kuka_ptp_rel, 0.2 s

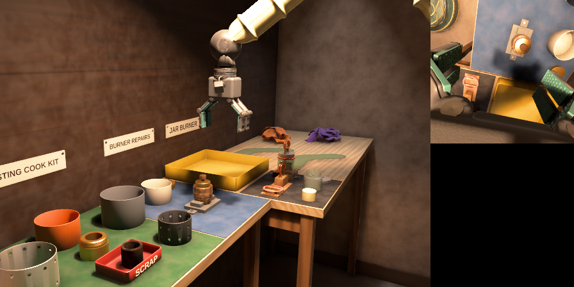R joints 149 1 12 99 -9 -50 111, 754 -121 1100, 1 0 -100, 100 -10 1, 112. Torso joints 629. Base. Camera 320 854 1298, 42 -88 -22, -90 -43 1

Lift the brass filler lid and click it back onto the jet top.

END
